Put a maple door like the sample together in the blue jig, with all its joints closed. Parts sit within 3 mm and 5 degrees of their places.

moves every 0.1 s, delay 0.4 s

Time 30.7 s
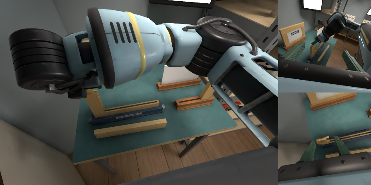C549 R458573317489583554598500520048e538531312 L415532274582525552554500416110e363565185 E488549

R554503514499517500500e540491499
R554505514499518500500e539498499
R554507514499518500500e538493495
R553507513499518500500e537493493
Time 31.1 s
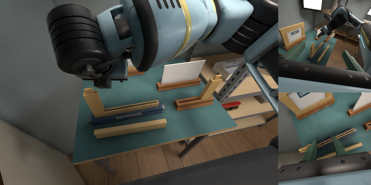C549 R480569322501584554600500499045e554519312 L415532274582526552554500416110e363565185 E488549

R553506512499519500500e537498493
R553507512499519500500e536504493
R553507512499520500500
R553508512499521500500
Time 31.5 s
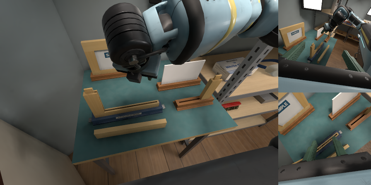C549 R503571328514585551596500473045e571516311 L415532274582526552554500416110e362565185 E488549

R553507512499521500500e532499487
R553507511499521501500e531495484
R552505510500522501500
R553507510499523500500
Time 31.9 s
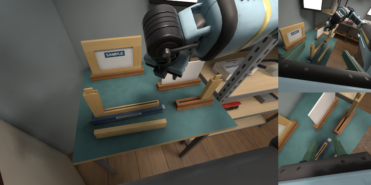C549 R526574334528585544585500447045e588517308 L415532274582526552554500416110e363565185 E488549

R553507511499523501500
R550507509500522501500
R544507507500520500500e518507489
R536507506500517500500e513504491
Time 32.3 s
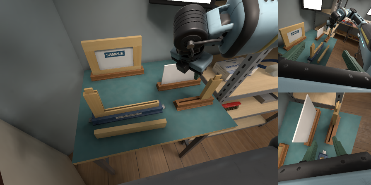C549 R546576339538586534566500425045e602518303 L415532274582526552554500416110e363565185 E488549

R524506505500511500500
R514505503500506500500
R506502501500503500500
hold
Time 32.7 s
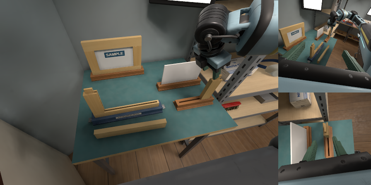C549 R571580344546587517534500406045e612523297 L415532274582526552554500416110e362565185 E488549

hold
R501506500
R503513501
R505518501
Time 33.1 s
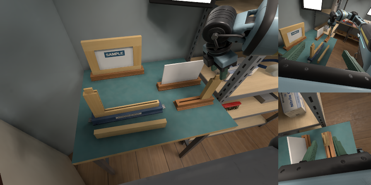C549 R578582345548587511523500403045e615524296 L415532273582526552554500416110e362565185 E488549

R505520501
R504521500
R504520501
R504516501
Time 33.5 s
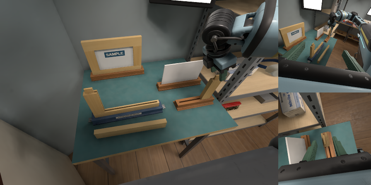C549 R578583345548587511523500403045e615525296 L415532274582526552554500416110e363565185 E488549

R503511501
R501506500
hold
hold
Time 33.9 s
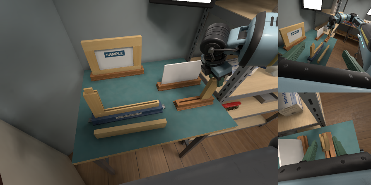C549 R581593346548587511523499403045e616529296 L415532273582526552554500416110e362565185 E488549

R500500500500500500460
R500500500500500500460
R500500500500500500462
hold
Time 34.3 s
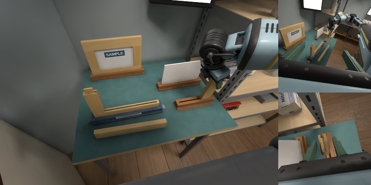C549 R581596346548587511523500403045e616530296 L415532273582526552554500416110e362565185 E488549

hold
hold
R500498500
R500493500
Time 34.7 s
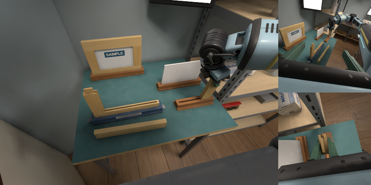C549 R581596346548587511523500403019e616530296 L415532273582526552554500416110e362565185 E488549

R500486500
R500480500e501490497
R500478500
R500481500
R500488499
R500493500
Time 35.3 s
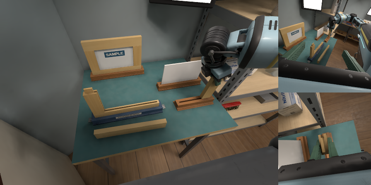C549 R581593346548587511523500403018e617529296 L415532273582526552554500416110e362565185 E488549

hold
hold
R493498500500493500500
R485496499500484500500
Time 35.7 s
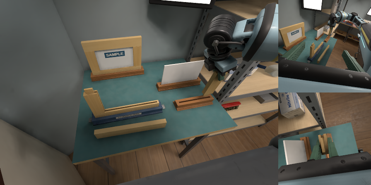C549 R581586346548587511523500403018e617527295 L415533274582526552554500416110e363566185 E488549

R478494499500476500500
R474493499500470500500e501494497
R472493499500468500500e501494497
R472493499500468500500e502497497
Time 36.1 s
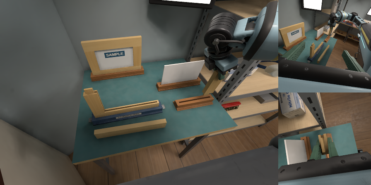C549 R581586346548587511524500403018e617527295 L415533274582526552554500416110e363566185 E488549

R473493499500467500500e505498495
R474494499500467500500e506499494
R473494498500468500500e506498494
R473494498500468500500
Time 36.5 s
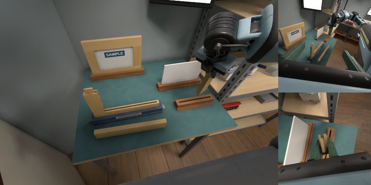C549 R570582345538587531564499423018e617524294 L415532274582526552554500416110e363565185 E488549

R474494498500467500500
R475495497500467500500
R476495496500468500500
R476495496500468500500e507501494
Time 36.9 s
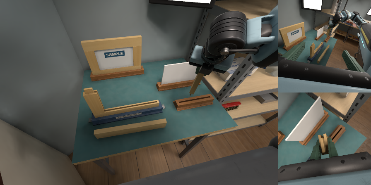C549 R558579344519587545593499462018e619523292 L415532274582526552554500416110e362565185 E488549

R476496496500467500500e504501496
R476496496500467500500e502501498
R477498495499467500500e501503500
R477498494500467500500e499504502
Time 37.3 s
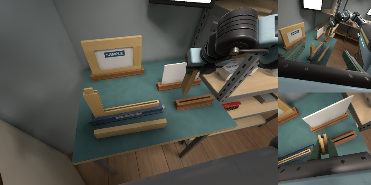C549 R547577343496587549599499510018e622525290 L415532274582526552554500416110e362565185 E488549

R477499494500467500500e497502504
R478500494500467500500e494503507
R478501493500467500500e492502509
R478504492500467500500
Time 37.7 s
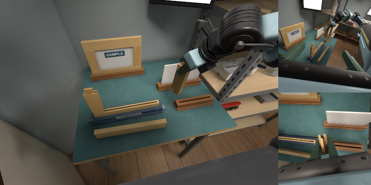C549 R538576341476587542586499551018e623526289 L415532274582526552554500416110e363565185 E488549

R478505493500468500500
R478507492500468500500
R478509493500468500500
R480511493500471500500
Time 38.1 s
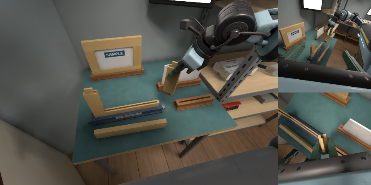C549 R527576338457587523546500589018e620526292 L415532274582526552554500416110e362565185 E488549

R485511495500478500500
R491510496501486500500
R496507498501493500500
hold
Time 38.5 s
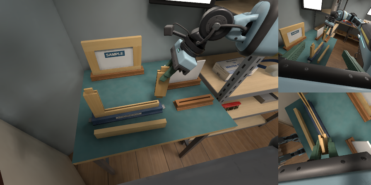C549 R517579334451587500499500600018e613530299 L415532274582526552554500416110e362565185 E488549

hold
hold
R500501500
R500503500499501501500
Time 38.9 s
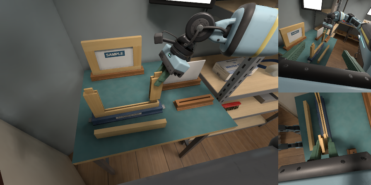C549 R512583333452587489476499597018e607533303 L415532274582526552554500416110e363565185 E488549

R500505499e502500499
R500505500e501498499
R500504500
R500504501
R501506500
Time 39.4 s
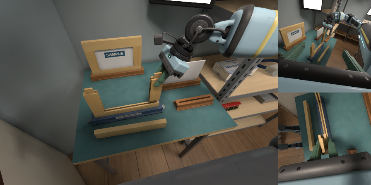C549 R512584332452587489477500597018e607533303 L415532274582526552554500416110e363565185 E488549

R502503500
R503503500
R502505500
R500505500
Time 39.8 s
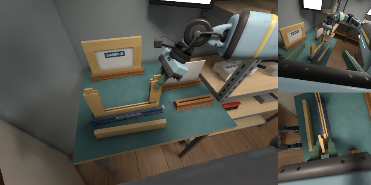C549 R512587333452587488477500597018e607533303 L415533274582526552554500416110e363566185 E488549

R499505500
R499505500
R500505500
R500504500
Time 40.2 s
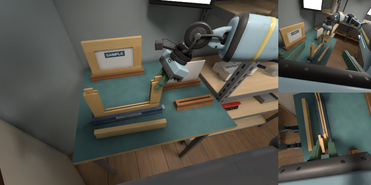C549 R513588333451587489477500597018e608534303 L415533274582526552554500416110e363566185 E488549

R500504500
hold
hold
hold
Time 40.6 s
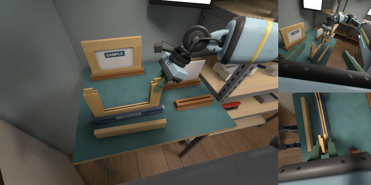C549 R513590333452587489477500597018e608535303 L415533274582526552554500416110e363566185 E488549

R500500500
hold
hold
hold
R500500500500500500518
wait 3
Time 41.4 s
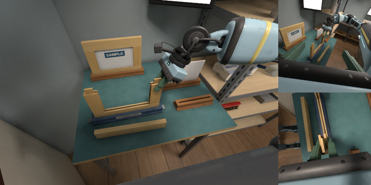C549 R513591333452587489477500597018e608535303 L415533274582526552554500416110e363566185 E488549

R501497500
R503489501
R506478501
R510465502
R517459504500500500496
